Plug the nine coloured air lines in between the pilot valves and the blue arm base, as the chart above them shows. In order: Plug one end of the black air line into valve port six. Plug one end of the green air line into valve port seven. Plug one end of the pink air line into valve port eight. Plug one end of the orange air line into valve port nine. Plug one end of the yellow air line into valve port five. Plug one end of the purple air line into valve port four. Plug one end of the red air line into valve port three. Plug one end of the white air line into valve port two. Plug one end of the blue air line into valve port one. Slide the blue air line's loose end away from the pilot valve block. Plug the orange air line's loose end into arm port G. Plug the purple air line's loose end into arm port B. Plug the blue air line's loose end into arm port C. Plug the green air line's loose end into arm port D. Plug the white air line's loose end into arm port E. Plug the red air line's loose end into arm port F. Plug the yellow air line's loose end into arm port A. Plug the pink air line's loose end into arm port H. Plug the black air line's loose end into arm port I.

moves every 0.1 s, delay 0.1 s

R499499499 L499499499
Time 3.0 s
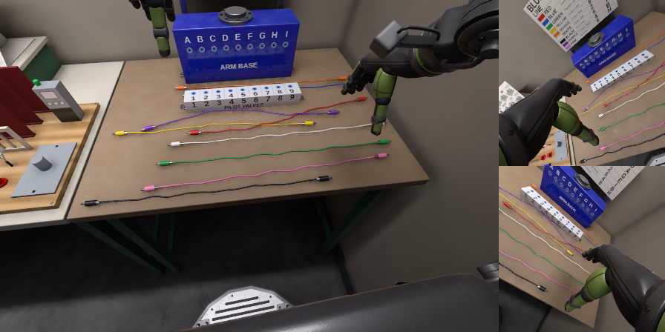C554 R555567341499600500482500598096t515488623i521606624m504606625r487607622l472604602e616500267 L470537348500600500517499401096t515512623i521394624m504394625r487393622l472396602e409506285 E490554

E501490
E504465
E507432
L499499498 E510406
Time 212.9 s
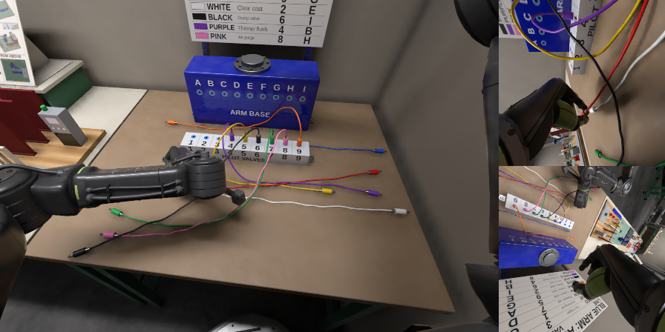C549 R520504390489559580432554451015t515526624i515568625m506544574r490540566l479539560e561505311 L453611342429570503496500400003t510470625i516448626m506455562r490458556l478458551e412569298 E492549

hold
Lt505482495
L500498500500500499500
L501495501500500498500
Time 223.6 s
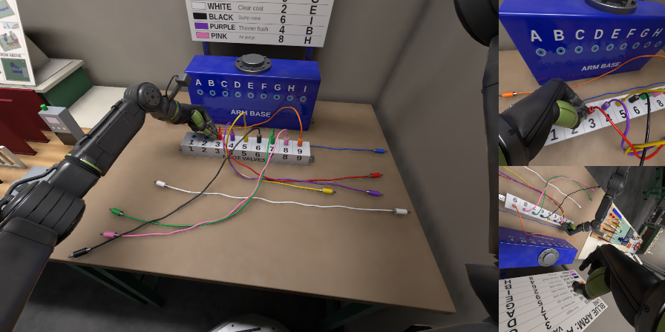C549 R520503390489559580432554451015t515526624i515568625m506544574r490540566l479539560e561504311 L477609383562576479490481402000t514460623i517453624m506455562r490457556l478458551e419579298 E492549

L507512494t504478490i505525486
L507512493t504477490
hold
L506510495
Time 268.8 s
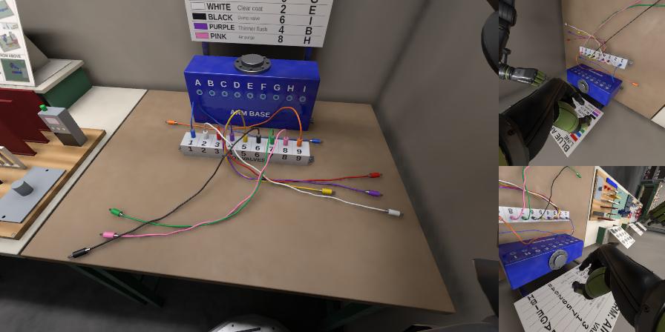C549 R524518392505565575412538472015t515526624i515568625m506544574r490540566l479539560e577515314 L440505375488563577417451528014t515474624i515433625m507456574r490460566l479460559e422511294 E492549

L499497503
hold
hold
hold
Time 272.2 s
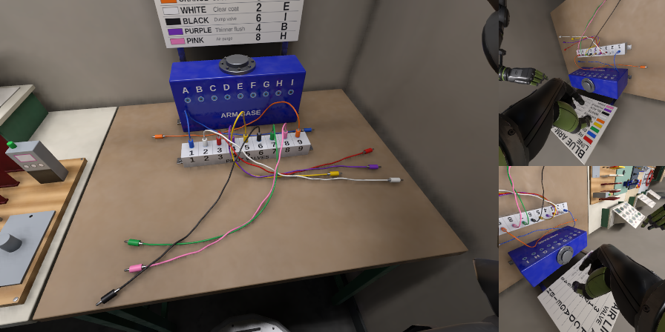C549 R524518392506566575411538474015t515526624i515568625m506544574r490540566l479539560e578516314 L441503378488560579420447528014t515474624i515433625m507456574r490460566l479460559e426508294 E492549

R508521489496513507500
R509525488496515508500
R510526488496516508500
R509526488496517508500
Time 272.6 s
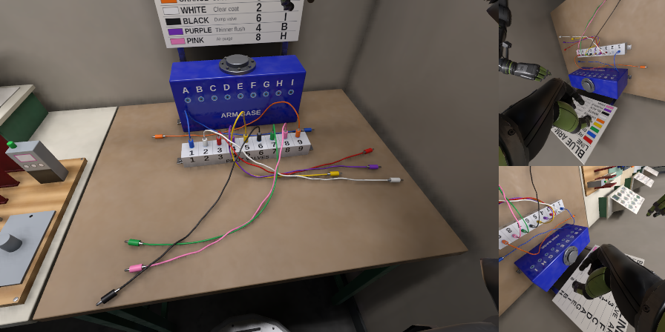C549 R528527388513570570405528489015t515526624i515568625m506544574r490540566l479539560e588521313 L441503379488560579420447528014t515474624i515433625m507456574r490460566l479460559e426508294 E492549

R509525488496517508500e521510492
R508525491496517508500
R508524495496517508500
R508525499495516508500
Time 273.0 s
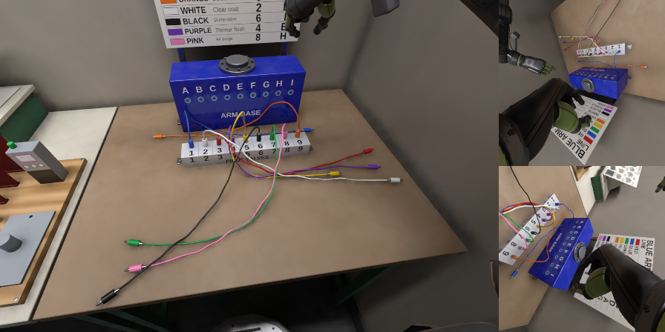C549 R532539384521576561402517513015t515526624i515568625m506544574r490540566l479539560e597526309 L441503379488560579420447528014t515474624i515433625m507456574r490460566l479460559e426508295 E492549

R508523502495516508500
R507523504496517508500
R507523504496517508500
R507524503496516508500
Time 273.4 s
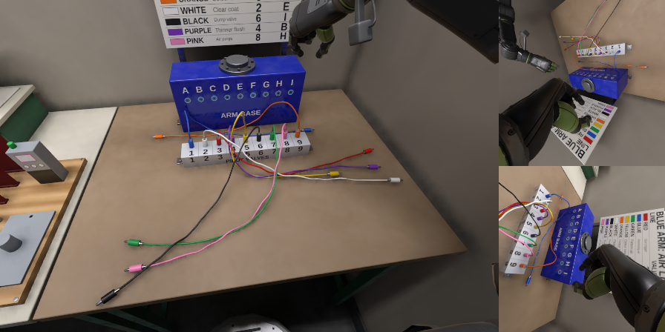C549 R536550384525583550407507536015t515526624i515568625m506544574r490540566l479539560e601531309 L441503379488560579420447528014t515474624i515433625m507456574r490460566l479460559e426508295 E492549

R507523503496516508500e504508499
R508523503496517507500e503506499
R508523503496517507500e502507500
R508524503496517508500
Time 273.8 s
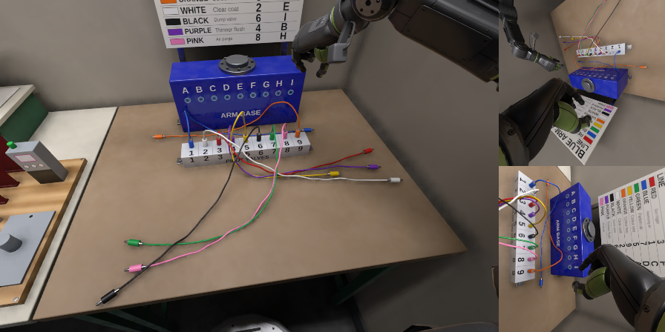C549 R539561386526589538418500557015t515526624i515568625m506544574r490540566l479539560e603534308 L441503379488560579420447528014t515474624i515433625m507456574r490460566l479460559e426508294 E492549

R508524504496517508500
R508523504496516508500
R508523504496516508500
R508524505496517508500
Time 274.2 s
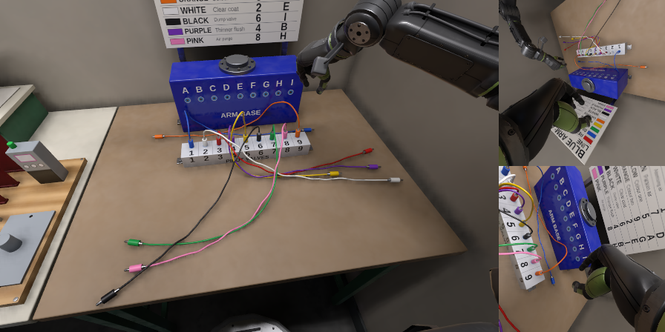C549 R543572388523594525435495576015t515526624i515568625m506544574r490540566l479539560e604539308 L441503379488560579420447528014t515474624i515433625m507456574r490460566l479460559e426508294 E492549

R508526508496517507500
R507528512496517507500
R506529516496516508500e490509508
R506530518496516508500
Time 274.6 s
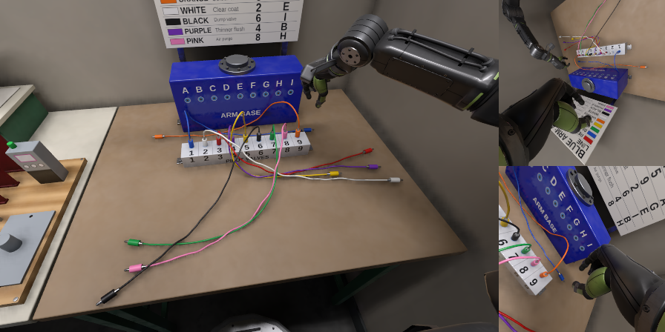C549 R546584391517598514457495590015t515526624i515568625m506544574r490540566l479539560e603544310 L441503379488560579420447528014t515474624i515433625m507456574r490460566l479460559e426508295 E492549

R506529518496517507500
R506530518497517507500
R506530517497516507500
R505530513497512506500
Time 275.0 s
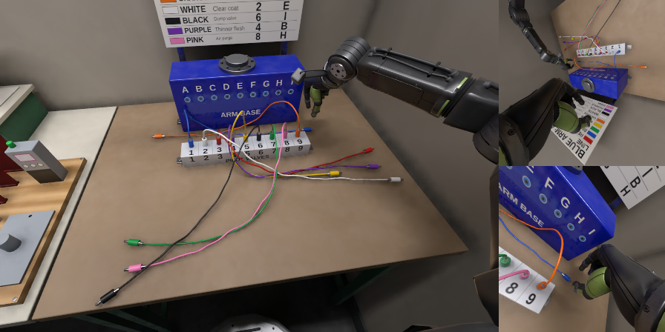C549 R549597399507600504481497598015t515526624i515568625m506544574r490540566l479539560e598548313 L441503379488560579420447528014t515474624i515433625m507456574r490460566l479460559e427507294 E492549

R503528509498508504500
R501521504500505502500
R500513500
R500505499
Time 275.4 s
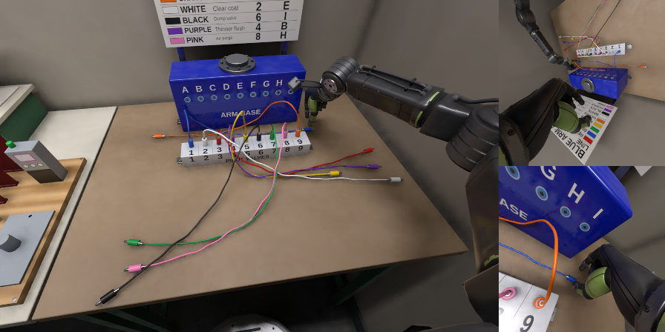C549 R550609404501600500495501600015t515526624i515568625m506544574r490540566l479539560e593554315 L441503378488560579420447528014t515474624i515433625m507456574r490460566l479460559e427507294 E492549

hold
hold
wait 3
R498498499
hold
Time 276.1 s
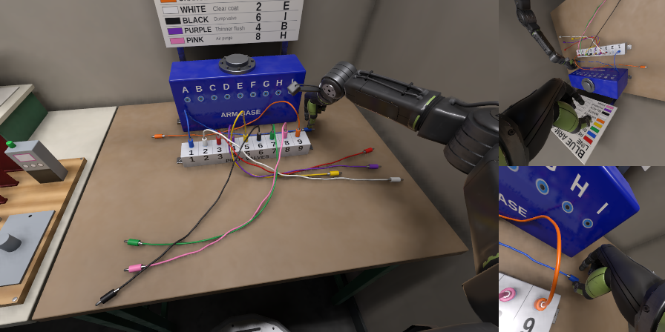C549 R550611404501600500495500600015t515526624i515568625m506544574r490540566l479539560e593555315 L441503379488560579420447528014t515474624i515433625m507456574r490460566l479460559e427507294 E492549

hold
hold
R499502498500499500500
R499506498
R500511498500499501500
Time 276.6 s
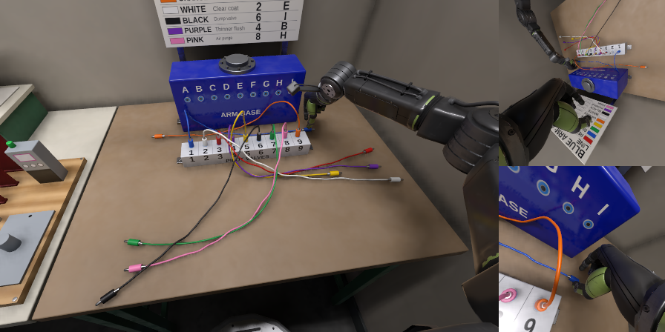C549 R550611404501600500494500600015t515526624i515568625m506544574r490540566l479539560e593555316 L441503379488560579420447528014t515474624i515433625m507456574r490460566l479460559e427507294 E492549

R500512498500498501500
R500512498e498503500
R499510499
R498506499
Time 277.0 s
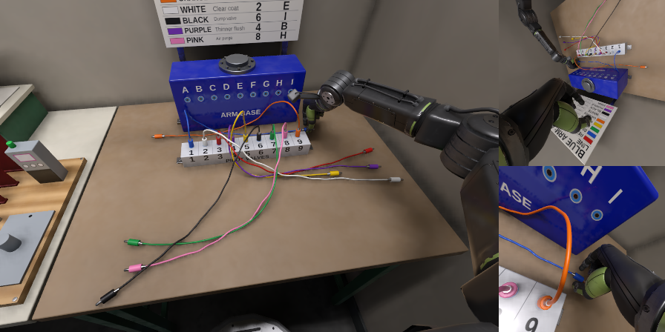C549 R550617404500600500492500600015t515526624i515568625m506544574r490540566l479539560e593558315 L441503378488560579420447528014t515474624i515433625m507456574r490460566l479460559e426508294 E492549

R499504498
hold
hold
hold
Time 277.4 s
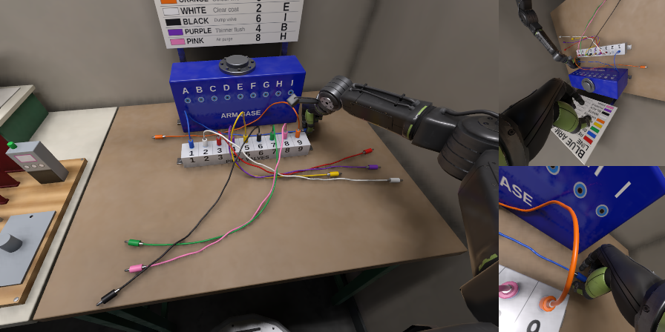C549 R550619404500600500493500600014t515526624i515568625m506544574r490540566l479539560e593559316 L441503378488560579420447528014t515474624i515433625m507456574r490460566l479460559e426508295 E492549

Rt499504500i500496500
hold
Rt500505500i500495500
Rt500504500i500494500
R500502498t500504500
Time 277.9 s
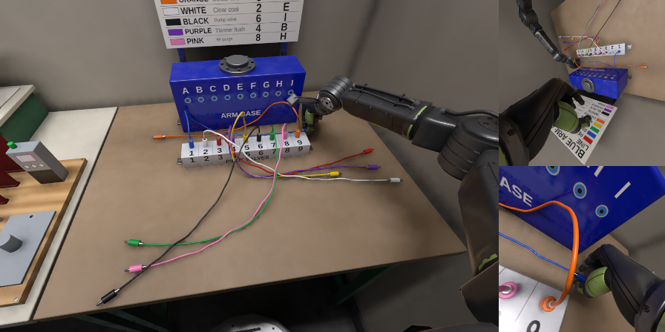C549 R550619404500600501493499600010t515530624i515566626m506544574r490540566l479539560e593559315 L441504379488560579420447528014t515474624i515433625m507456574r490460566l479460559e426508295 E492549

Rt500504500i501494500
Rt500504500i501493499
Rt500504500i501492499
Rt500501500i500497499
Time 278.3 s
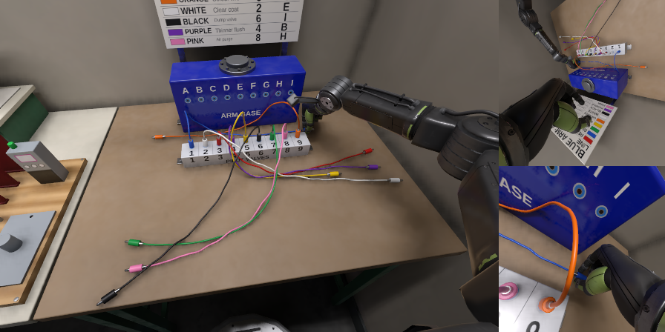C549 R550619404500600501493499600003t515534624i515561626m506544574r490540566l479539560e593559316 L441503379488560579420447528014t515474624i515433625m507456574r490460566l479460559e426508295 E492549

Rt501510496i502488496m500500499r500500499l500500499
Rt502520492i504478491m500500497r500500497l500500497
Rt503528488i505472487
Rm500500497r500500497l501500497
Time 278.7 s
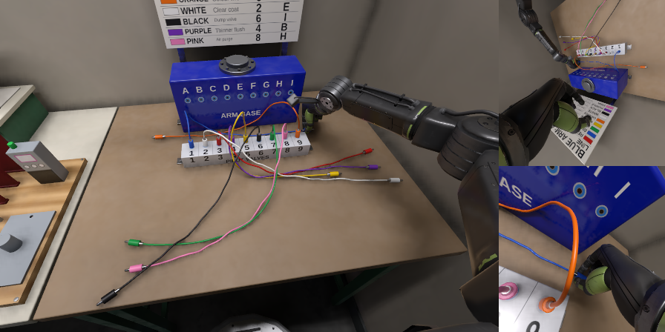C549 R550619404500600501493499600001t515536624i516559626m506544573r490540565l479539558e593559316 L441504379488560579420447528014t515474624i515433625m507456574r490460566l479460559e426508295 E492549

Ri505473487m500500497r500500497l501501498
Rm500500497l501501498
Rm500500497r500500497l500500498
hold
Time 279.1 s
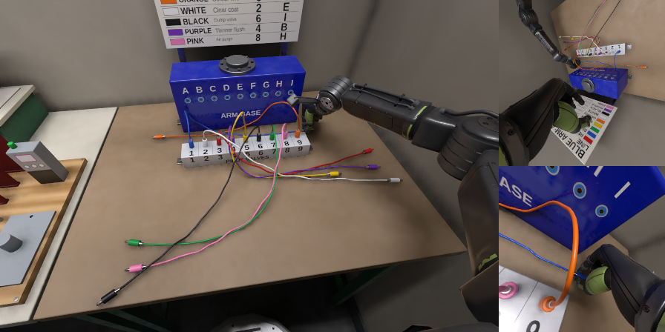C549 R550619404500600501493499600000t515536624i516558625m506544569r490540561l479540555e593559316 L441503379488560579420447528014t515474624i515433625m507456574r490460566l479460559e426508295 E492549

R500501498t504526488m500500497r500501497l500500498
R502499498
R505497499
R513494499500497500500m500500497r500501498l500501498
R520491499500494500500
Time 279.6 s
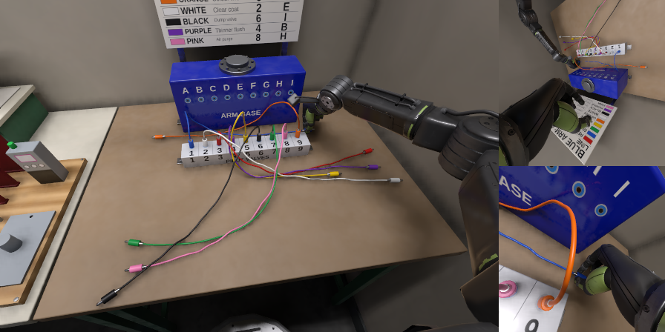C549 R551619404500600500492500600000t515537624i516558625m506544566r490541558l479540553e593558315 L441504379488560579420447528014t515474624i515433625m507456574r490460566l479460559e426508295 E492549

R527492497500490500500
R531495495500487500500m500501499r499501499l500501500
R533498494500486500500
R532499494500486501500
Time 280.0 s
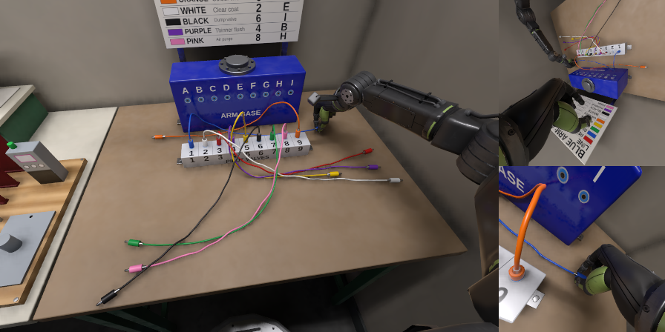C549 R561616403500600500479500598000t515537624i516558625m506544563r490542556l478541551e600558311 L441503378488560579420447528014t515474624i515433625m507456574r490460566l479460559e426508294 E492549

R528502495500487500500
R522504496500490500500
R513503497499494500500
R508502498500497500500
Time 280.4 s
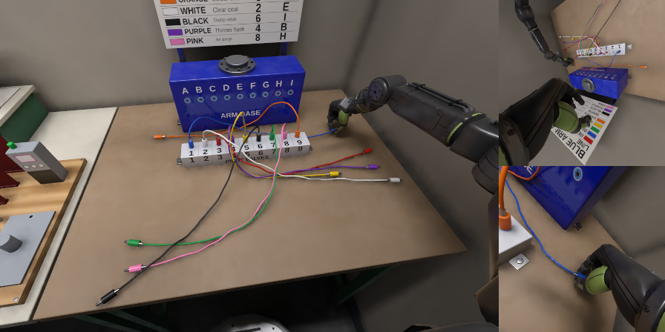C549 R573618402500600500461500592000t515537624i516558625m506545563r490543556l478542551e604560308 L441503379488560579420447528014t515474624i515433625m507456574r490460566l479460559e425508295 E492549

hold
hold
R500498499500500499500
hold
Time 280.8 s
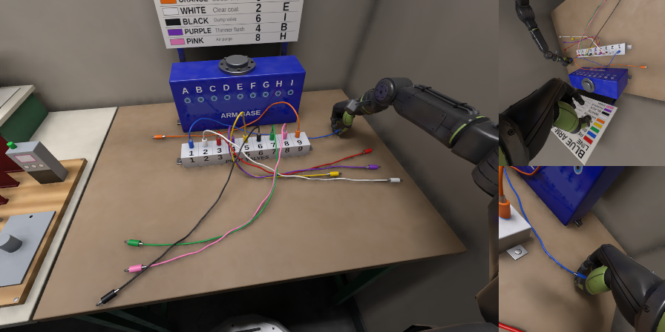C549 R576619402499600500459500591000t515537624i516558625m506545563r490543556l478542551e604561307 L441503379488560579420447528014t515474624i515433625m507456574r490460566l479460559e426508294 E492549

hold
Rt503520492i503479491
Rt501507498i501493498
Rt500499500i501501500
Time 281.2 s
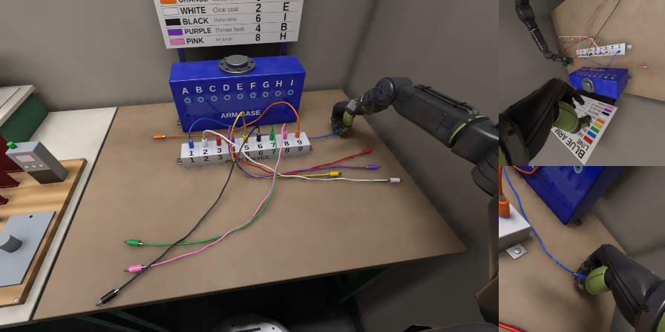C549 R576619402500600500459500591000t515537624i516558625m507545563r490543556l478542551e604561307 L441503379488560579420447528014t515474624i515433625m507456574r490460566l479460559e426508294 E492549

Rt500497500i500503500
R499499498t500496500i500505500
Rt500491500i499508500m500499505r500500503l501498502
Ri499506500m500499504r500499504l500499503
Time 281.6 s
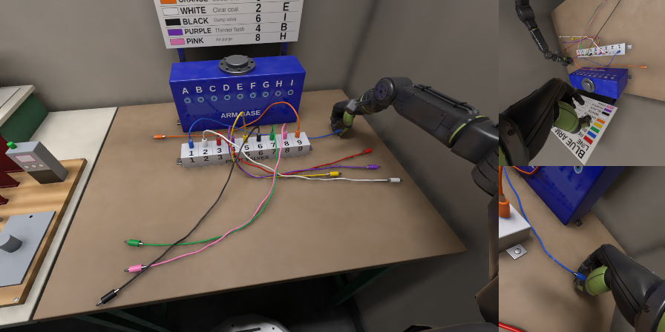C549 R576619402500600500459500591005t515533624i516562626m507545563r490543556l478542551e604561307 L441503379488560579420447528014t515474624i515433625m507456574r490460566l479460559e426508294 E492549

Rt500495500i499504500m500499507r500498507l501498506
Ri499502499m500500504r500499504l500500504
Rm500501504r500500504l500500503
R499497499m500500502r500500502l500500502
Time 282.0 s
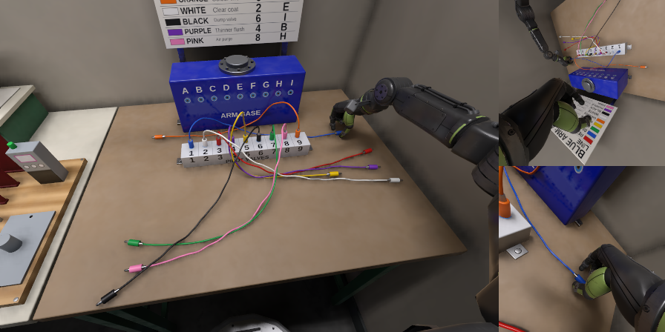C549 R576619402500600500459500591015t515526624i515568625m507544569r490541562l478540556e604561307 L441503379488560579420447528014t515474624i515433625m507456574r490460566l479460559e426508295 E492549

R499493499i500499500m500500502r500500502 L499502495500497499500
R498486499m500500502r500500502 L500506491500494497500
R496475498501497499500m500500502l501500501 L500512486500490495500
R492464497502494498500r500499501e502485501 L500517482499486493500
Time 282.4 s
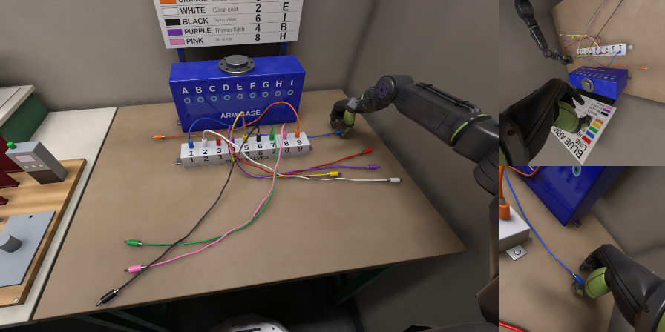C549 R576616402500600500459500591015t515526624i515568625m507544572r490541565l478540558e604560307 L441505377486560579418448524014t515474624i515433625m507456574r490460566l479460559e421512295 E492549

R488455496504490496500m499500502r500499501e502480502 L501520480499483492500
R484450495505487494500l500499501 L502521482499483491500
R482447495506484492500 L501523488499483491500
R481446495506483492500 L499526496499483491500
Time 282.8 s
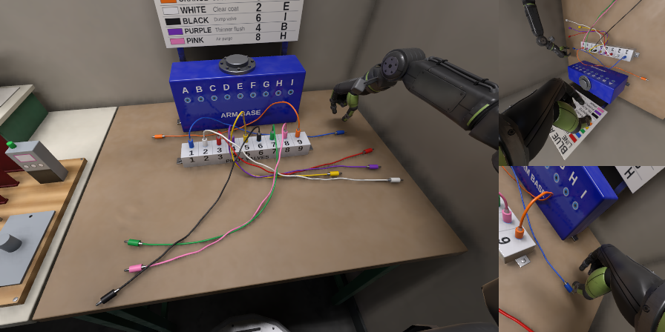C549 R571599401505600506447498585015t515526624i515568625m506544574r490540566l479539559e607552307 L441513370474563573410458505014t515474624i515433625m507456574r490460566l479460559e408524294 E492549

R480447495506483492500 L497529502499483492500
R481448495506483493500 L496530505499483492500
R480453494506483493500e492480504 L496529505499483492500
R481460494506483492500 L496529505499483492500
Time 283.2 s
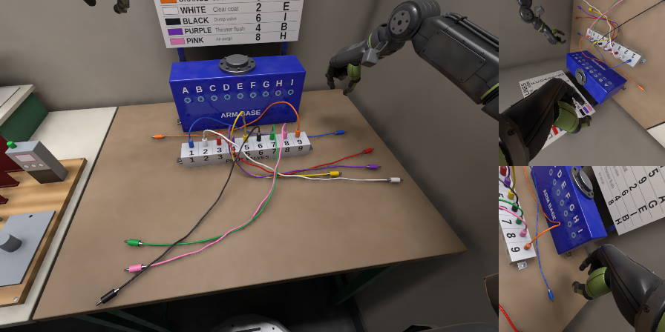C549 R564576399514597518427498568015t515526624i515568625m506544574r490540566l478539560e605545308 L440525370464568565407469481014t515474624i515433625m507456574r490460566l479460559e403534294 E492549

R481467494506483492500 L496529505499482492500
R481472494506483493500 L496530505499482492500
R482473494506483493500 L497530505499483492500
R482474494506483492500 L496529505500483492500
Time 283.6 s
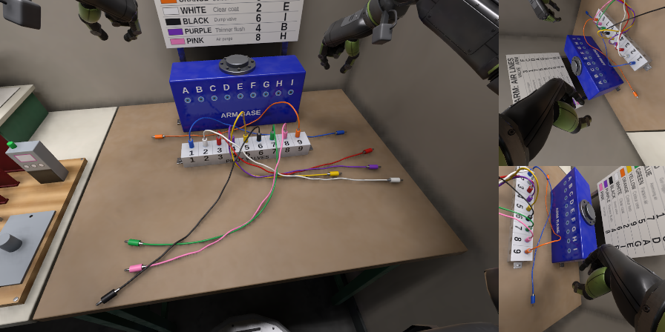C549 R556562398519593531412501548015t515526624i515568625m506544574r490540566l478539560e601538310 L438539372457573553412479457014t515474624i515433625m507456574r490460566l479460559e400542294 E492549

R481474494507484492500 L496529505500483492500
R481475494507484493500 L495529505499483492500e498515499
R482474494506483493500 L496530506499483492500e499514499
R483474494506483492500 L496529506500482492500
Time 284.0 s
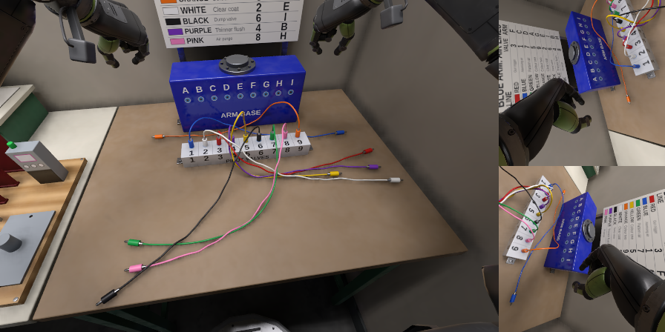C549 R548551396520587545404509525015t515526624i515568625m506544574r490540566l478539560e598534312 L436552374454579540424488436014t515474624i515433625m507456574r490460566l479460559e399549293 E492549

R482474494506483492500 L496529505499482492500
R482475494506483492500 L496529505499483492500
R483474494506483493500 L496529506500483492500
R483474494506483493500 L495529506500483492500
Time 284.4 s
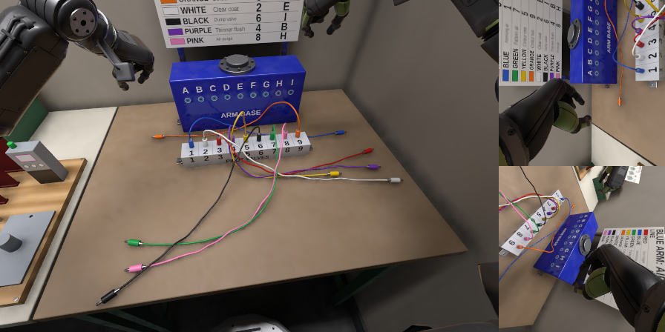C549 R541540395516580558402519501015t515526624i515568625m506544574r490540566l478539560e592529314 L435565377456585527442495419014t515474624i515433625m507456574r490460566l479460559e399556293 E492549

R483473494507483492500e482483503 L495529505499483492500
R483471494507483492500e480481502 L495530505499483493500
R483468494506484492500 L495530507499482493500
R483466494506484492500 L495530509499482492500
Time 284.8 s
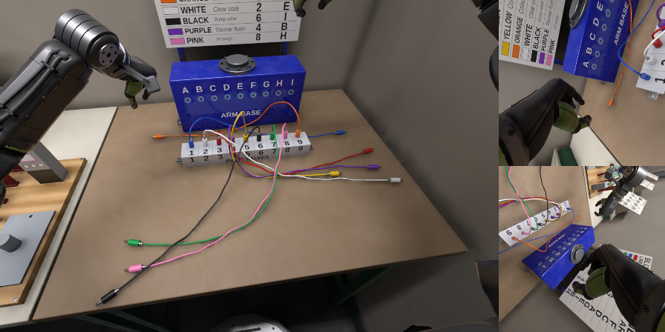C549 R533528393508572569407531479015t515526624i515568625m506544574r490540566l478539560e585522315 L433578379461591515464500407014t515474624i515433625m507456574r490460566l479460559e401562293 E492549

R483466495506483492500 L494532514500483492500
R483466495506483493500 L494533519500483492500
R484466495507484493500 L494534524500483493500
R486468495506485493500 L494534525500484493500
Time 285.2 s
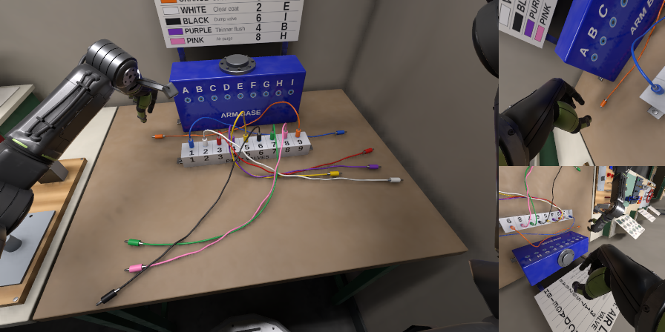C549 R526514391498565576419543460015t515526624i515568625m506544574r490540566l478539560e573513315 L431593385470595504490501400014t515474624i515433625m507456574r490460566l479460559e407568296 E492549

R489475496504489494500 L495534520500487494500
R492484496503493496500 L496531514500491496500
R497492497502496498500 L498522507501495498500
L500513502
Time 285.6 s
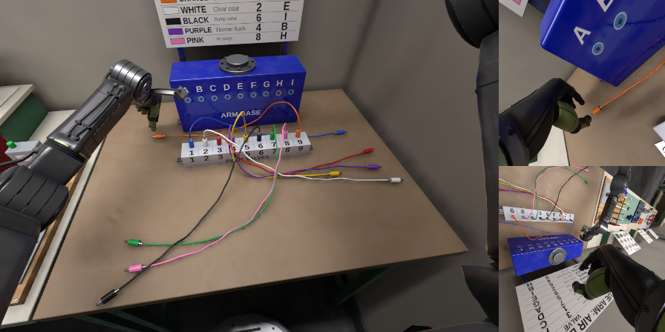C549 R520503390489560579431552451015t515526624i515568625m506544574r490540566l478539560e558504311 L429608394478598497510499401014t515474624i515433625m507456574r490460566l479460559e417571300 E492549

L501506499
R501500497
hold
hold
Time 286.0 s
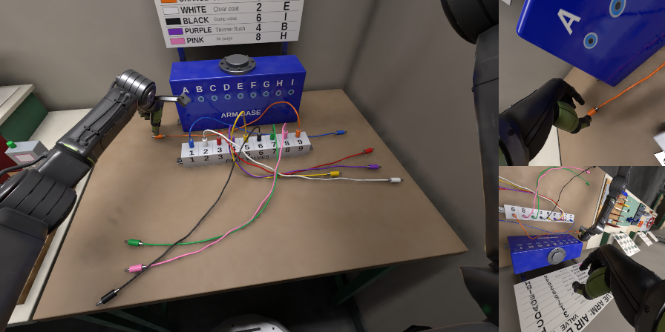C549 R520503390489560579432553450015t515526624i515568625m506544574r490540566l478539560e556504311 L429612395479598498512500401014t515474624i515433625m507456574r490460566l479460559e417573299 E492549

hold
hold
R501501497 L499498499
hold
hold
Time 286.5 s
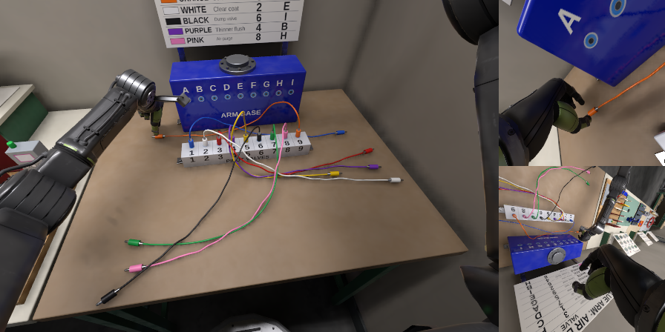C549 R520503390489560579432553450015t515526624i515568625m506544574r490540566l478539560e558504311 L429612395479598498512500401014t515474624i515433625m507456574r490460566l479460559e417573299 E492549

L500498499
hold
hold
L502502499499500503500
L503506499499500507500
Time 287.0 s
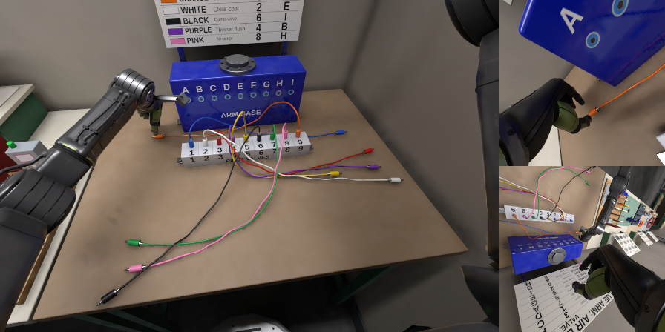C549 R520503390489560579432553450015t515526624i515568625m506544574r490540566l478539560e558504311 L429612395479598498512500401014t515474624i515433625m507456574r490460566l479460559e417573299 E492549

L504510499499501510500e509498504
L503513498499501512500
L502513498499501510500
L502513498499500506500
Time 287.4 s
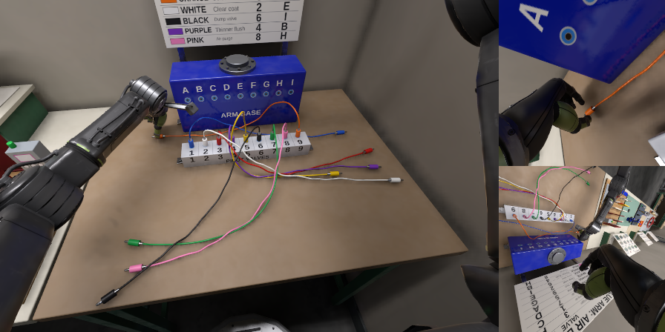C549 R520503390489560579432553450015t515526624i515568625m506544574r490540566l478539560e558504311 L429616395466594496511500401014t515474624i515433625m507456574r490460566l479460559e420573301 E492549

L501509499500500503500
L500505499
hold
L499502498
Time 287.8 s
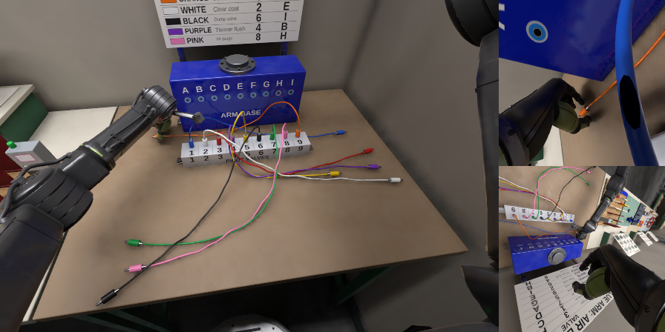C549 R520503390489560579432553450015t515526624i515568625m506544574r490540566l478539560e558504311 L430620395460592496510500401015t514474624i515433625m507456574r490460566l479460559e423574301 E492549

hold
Lt501497500i500502500
Lt501492498i501507498m500500498r500500498l500500498
L499501499t502486497i502512497m500500497r500500497
L499500499t502489498i502510498m500500497l501500497
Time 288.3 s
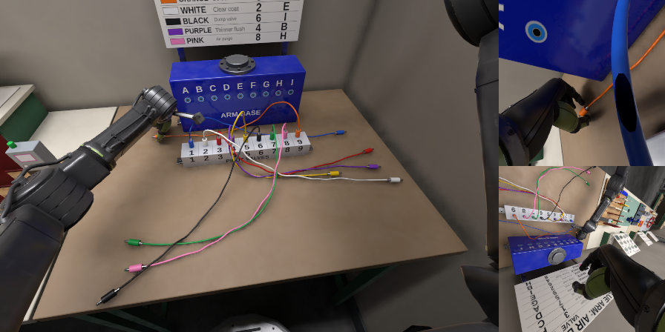C549 R520503390489560579431553450015t515526624i515568625m506544574r490540566l478539560e558504312 L430620395460592496510500401009t514470623i515437624m507456573r490460565l479460558e423574301 E492549

L499499498500500500500t502496500i501504500m500500497r500500497
Lt501500500i500501500m500500497r500500497l501500498
L500499498t501491497i501509497m500500497l500500498
Lt502482493i503517493m500500497r500500497l500500498
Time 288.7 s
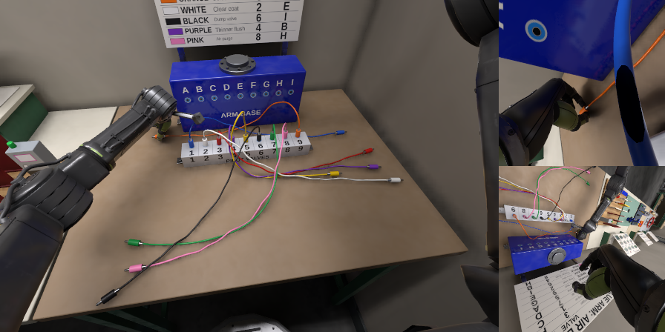C549 R520503390489560579432553450015t515526624i515568625m506544574r490540566l478539560e558504311 L429620395460592496510500401002t515466623i516441624m507456569r490460561l479460556e423574301 E492549

L500499499m500500497l500500498
Lt501490497i501510497m500500497r500499497l500499498
Lt501488496i500512496m500500497l500499498
Lt501490497i500510497r500499498l500499498
